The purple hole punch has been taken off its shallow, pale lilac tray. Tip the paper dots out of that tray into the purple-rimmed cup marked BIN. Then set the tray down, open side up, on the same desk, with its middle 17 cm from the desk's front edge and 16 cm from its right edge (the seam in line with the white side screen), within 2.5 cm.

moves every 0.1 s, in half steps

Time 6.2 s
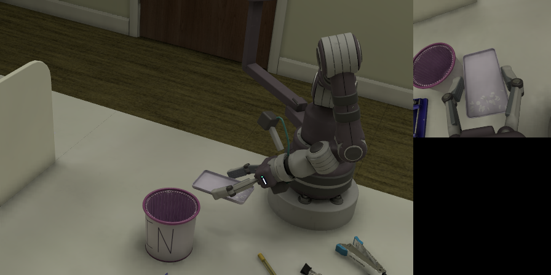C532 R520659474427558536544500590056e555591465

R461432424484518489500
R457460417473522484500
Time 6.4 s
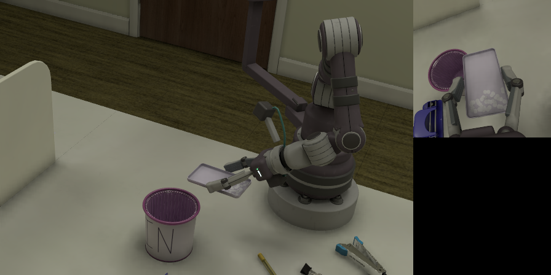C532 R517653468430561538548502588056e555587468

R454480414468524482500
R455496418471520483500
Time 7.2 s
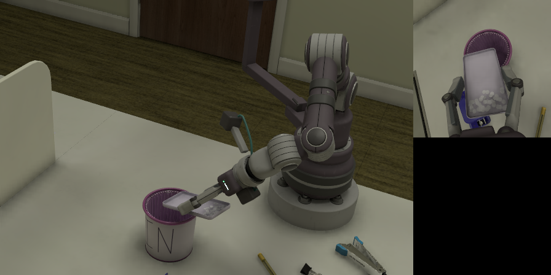C532 R508652450443574534561511579056e550593464

hold
hold
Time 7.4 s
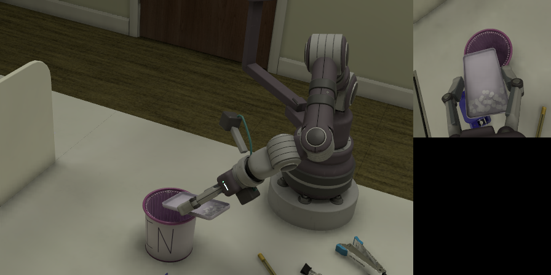C532 R508652450443575534561511579056e550593464

R499496502493500496500
R497492503485502494500
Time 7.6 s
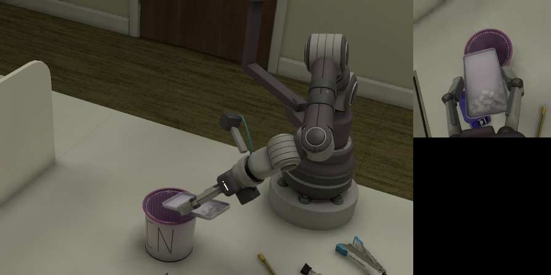C532 R508652450443575533561511579056e550592465

R495488509474504488500
R494484513467504484500
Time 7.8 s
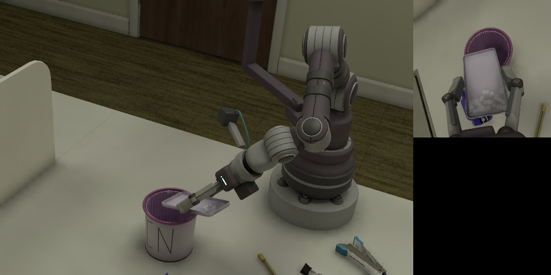C532 R507651450445579529562514577056e549590468

R494484515462504481500
R492484514459506482500
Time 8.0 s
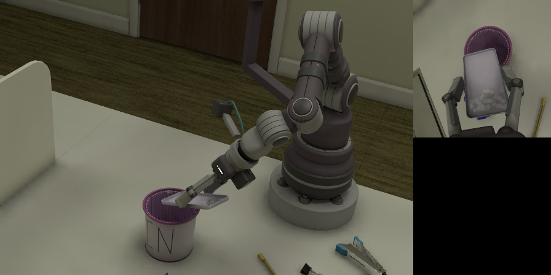C532 R507650452450584521563519575056e548586473

R492486512457506483500
R492488512456504487500
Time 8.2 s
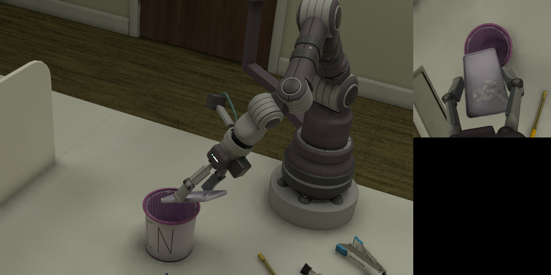C532 R506649453454588512566524571056e548583479

R496490515452500492500
R495492517446498499500
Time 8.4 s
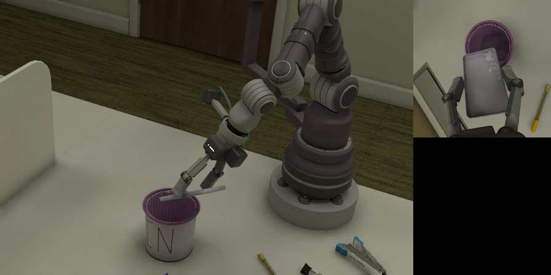C532 R506648454457590501567531567056e549580485

R497496518441496502500
R498500520437496503500
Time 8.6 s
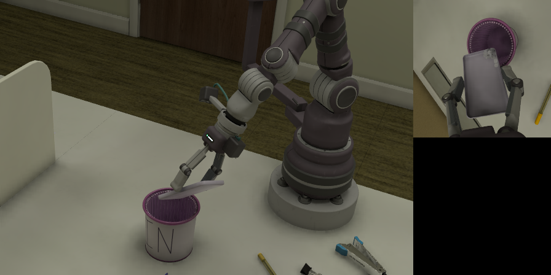C532 R505647455457589486566542562056e552578490

R498502520432496503500
R498502520432498503500
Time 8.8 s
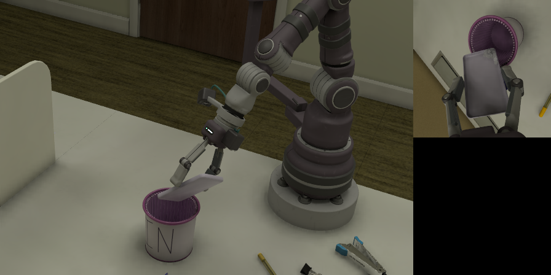C532 R505648457456585470565553554056e555577493

R496500522432502499500
R493500523433506495500
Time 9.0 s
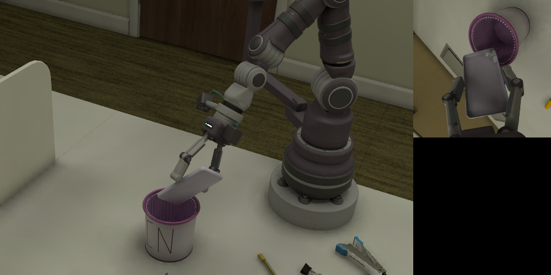C532 R505648459456577454565562544056e554577495

R491500524432508489500
R490500526433508487500
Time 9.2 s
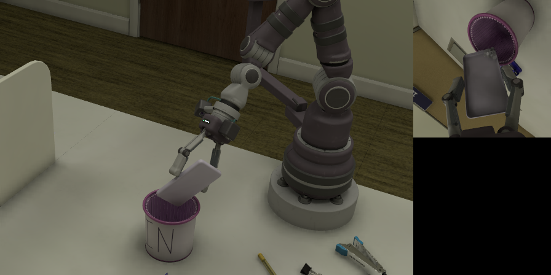C532 R504649461458569441568567530056e549578498

R488500528435506479500e420546567
R484500527437506474500
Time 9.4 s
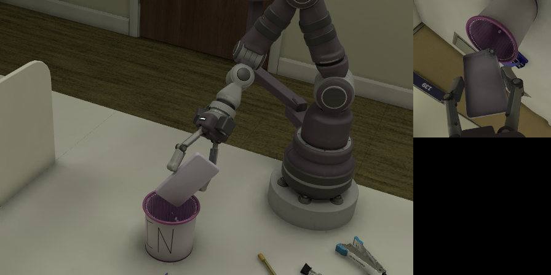C532 R503649463460559430572568516056e542581503

R482496526440502468500
R483496524445500467500
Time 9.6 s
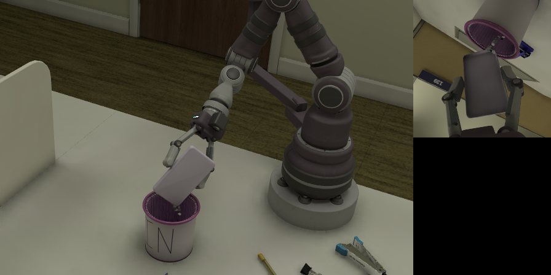C532 R502649465464550421578563504056e537586509

R485496523449498469500
R488496521452496472500
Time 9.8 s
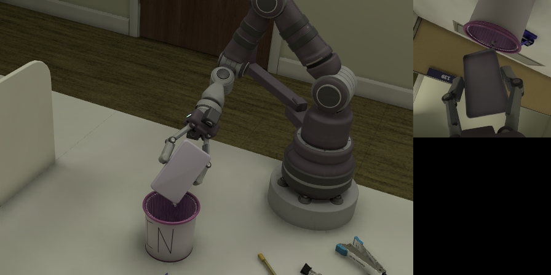C532 R500648467468541414583555496056e533591513

R491498516462496479500
R495500511473496484500
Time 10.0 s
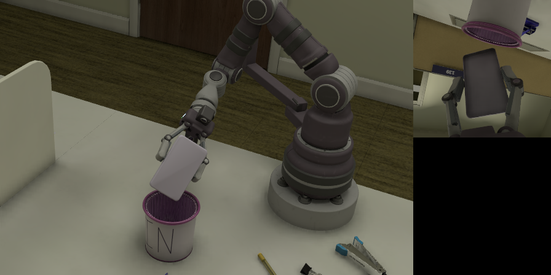C532 R499648469472532410587548490056e531596517

hold
Re500514515
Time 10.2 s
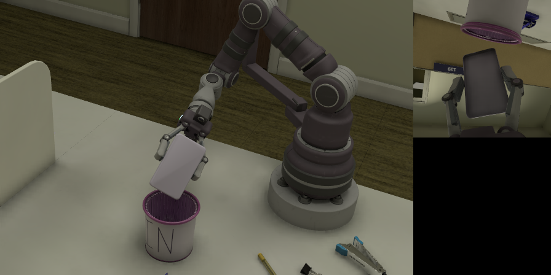C532 R499648469474528408589545488056e530598519

hold
hold
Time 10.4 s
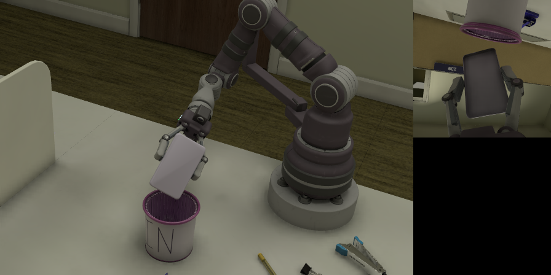C532 R499648470474528407589544488056e530599520

hold
hold
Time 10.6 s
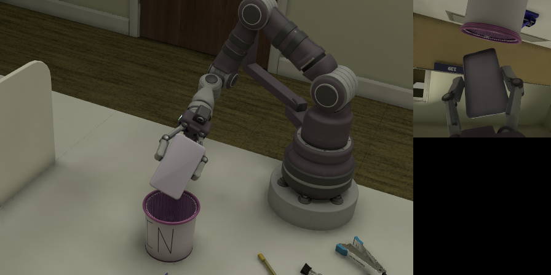C532 R499648470474528407589544488056e530599520

R498494501506500502500
R496488505513500504500
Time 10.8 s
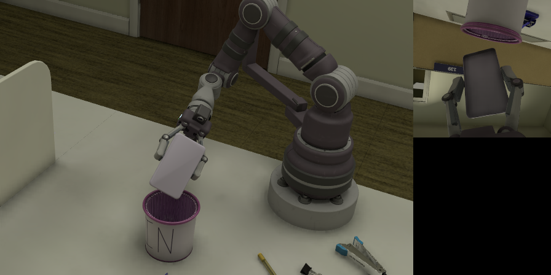C532 R499648470474529408589545489056e530598519

R494478513529500506500
R494472521545500509500
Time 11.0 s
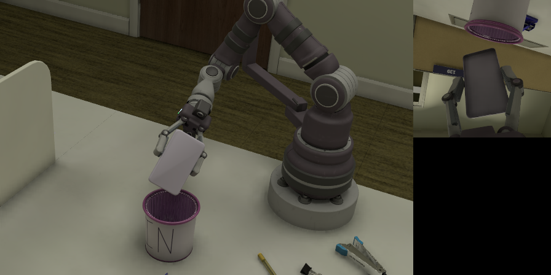C532 R498646471474536411588547493056e532595518

R491468533561500511500
R487470544573500515500
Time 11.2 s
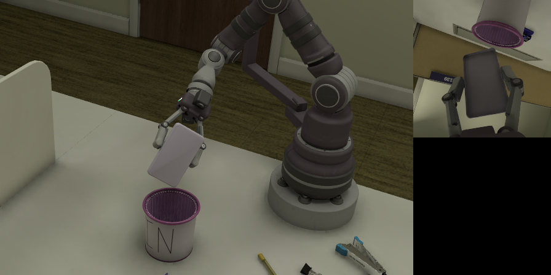C532 R498644473472550418586551502056e536588514

R483478553580500517500
R481486559582500517500
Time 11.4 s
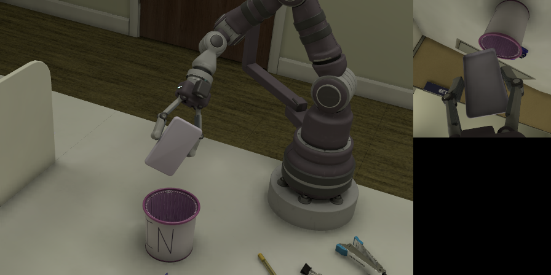C532 R496642478470566432584553514056e542582509

R479494565582500517500
R479502567582500517500
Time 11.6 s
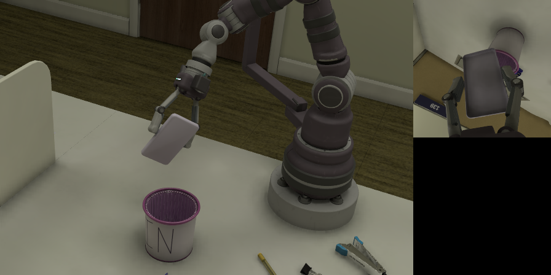C532 R495642483466579448581552527056e547579505

R478510569582500517500
R479516567580500517500
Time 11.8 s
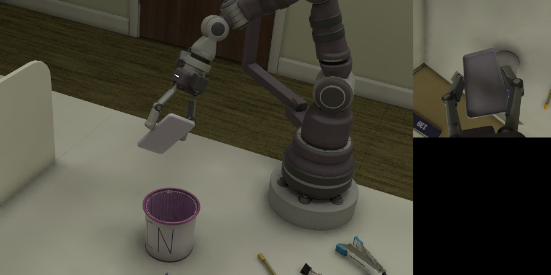C532 R493643488462587467578549538056e550578502

R479524567580498517500
R481530567580498517500
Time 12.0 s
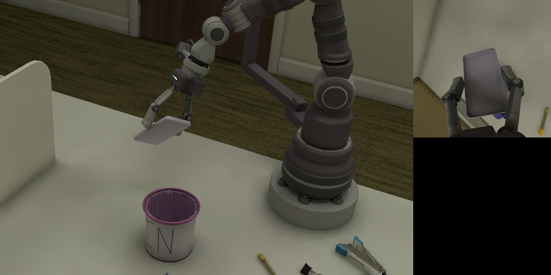C532 R491644494458590487576543549056e552577500

R480538569580498517500
R480546571583500516500
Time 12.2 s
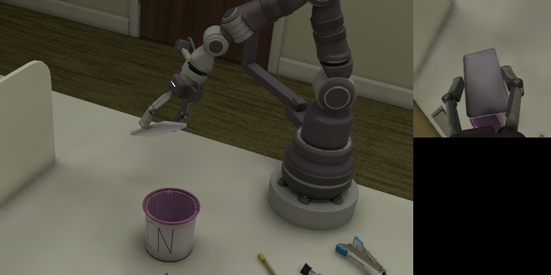C532 R489648499453588506574535557056e551578498

R479556573583500516500
R480562571583498516500
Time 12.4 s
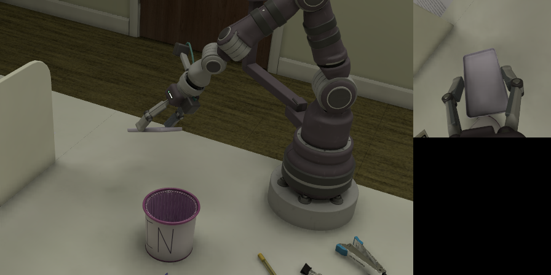C532 R487652505450582526573524563056e546579496

R481570565577498516500
R483574558569496514500
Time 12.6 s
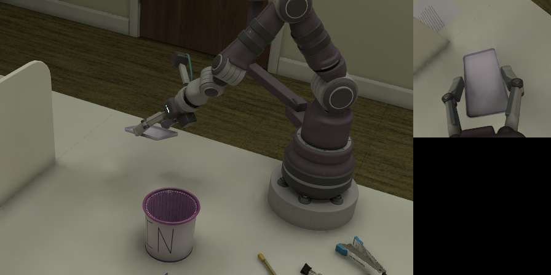C532 R486658511446573543573514567056e539583493

R486582548557496512500e406600458
R488588540543496508500
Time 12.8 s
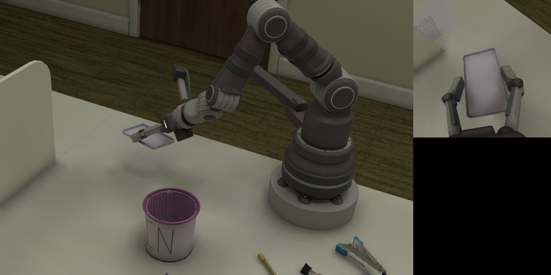C532 R484664515444563553572505570056e531591489

R491594531528498504500
R495594524514498502500
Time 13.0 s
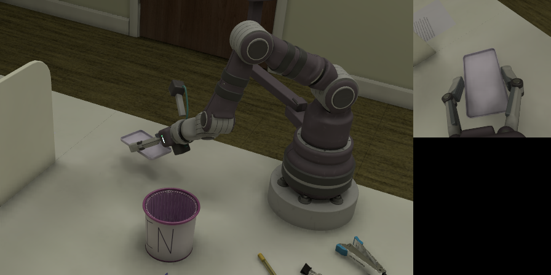C532 R483671518443558558571501570056e525600487

R498582514
R500564508
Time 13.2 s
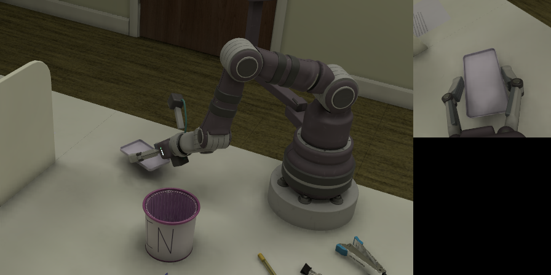C532 R483678519442557558571500570056e522607486

R501546504
R502530501
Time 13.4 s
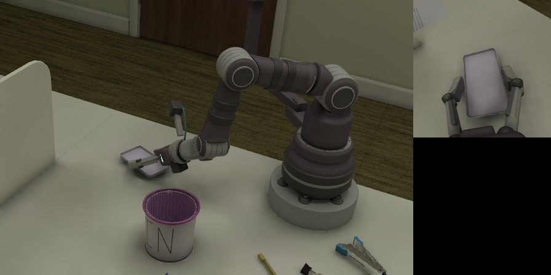C532 R483681519442557558571500570056e520611485

R500518500
hold
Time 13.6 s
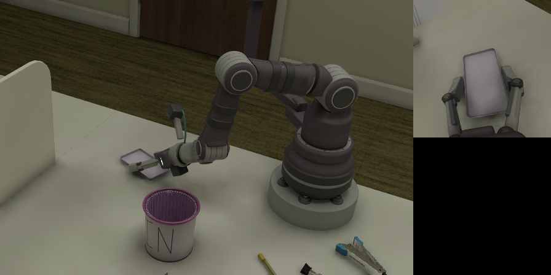C532 R483683519442557558571500571056e520613485

R500502500
hold
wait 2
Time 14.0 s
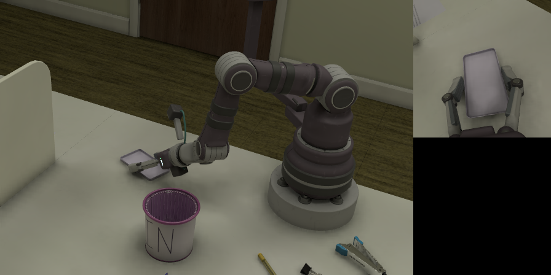C532 R483683519442557558571500571056e520613485

R500500500500500500521
hold
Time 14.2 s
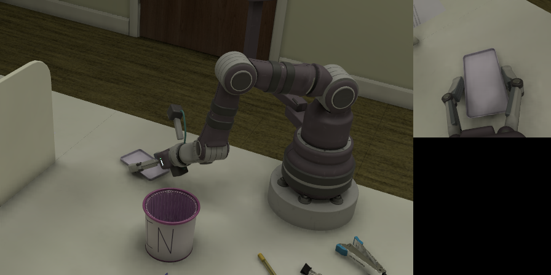C532 R483683519442557558571500571058e520613485

hold
hold
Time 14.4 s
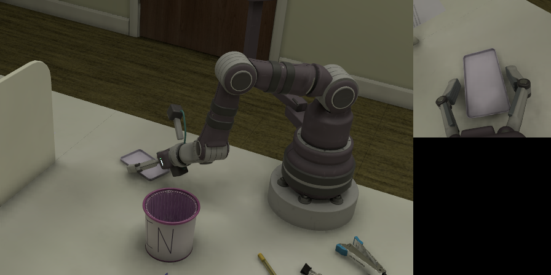C532 R483683519442557558571500571072e520613485

hold
hold
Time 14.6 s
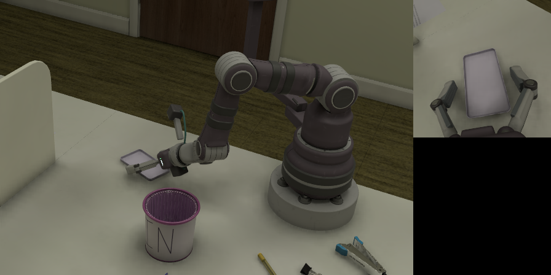C532 R483683519442557558571500571077e520613485

R500494500
R501480498
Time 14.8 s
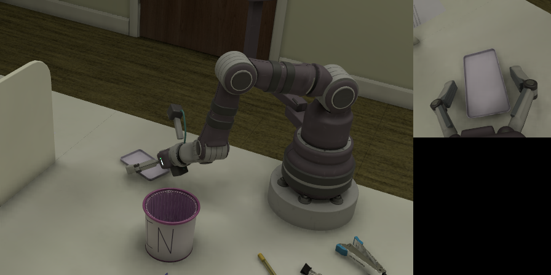C532 R483682519442557558571500571077e520613485

R504458495
R509434490
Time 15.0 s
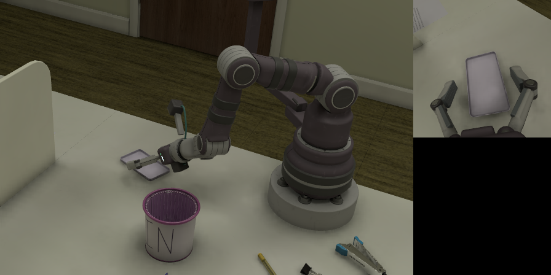C532 R484679519442557558571500570077e521610485

R517418484
R523410478
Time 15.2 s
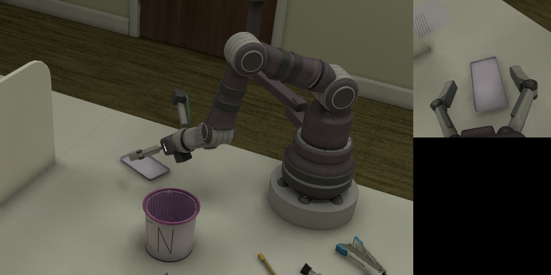C532 R485672517442557558571500571077e523604485

R526420476
R523438479
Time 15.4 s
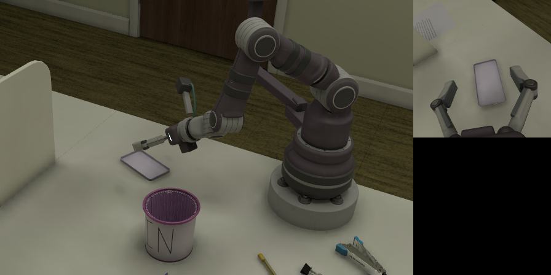C532 R487665515442557558571500571077e527597485

R515462485
R509480492
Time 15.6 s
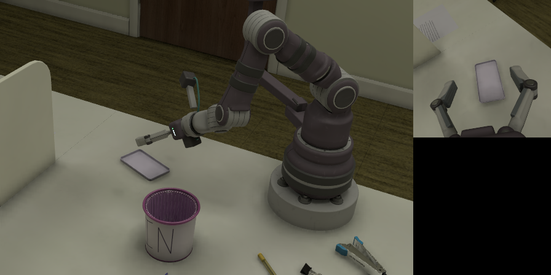C532 R488662514442557558571500571077e530594484

hold
hold
